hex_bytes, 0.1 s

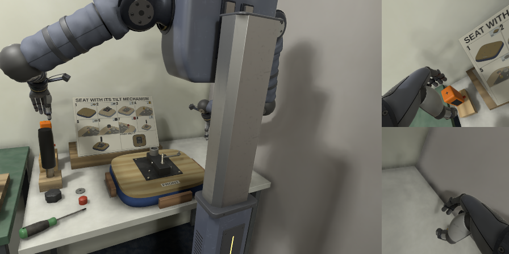R 151 465 1262, 1 100 0, 66 0 75, 43, tips 15 18 124, 24 76 125, 6 76 125, -10 40 66, -21 40 59. L -603 323 1002, 5 100 5, 53 1 -85, 72, tips 15 -3 124, 21 -90 126, 4 -90 126, -12 -90 121, -28 -91 109. Base. Camera 589, 3 31 95, 100 -8 0

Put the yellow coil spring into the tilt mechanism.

74283E8288018028D78C78008008008008008008008008008008008008008008008BD8B27C17ED7C87FE3EA800800800800800800800800800800800800800800800800800800
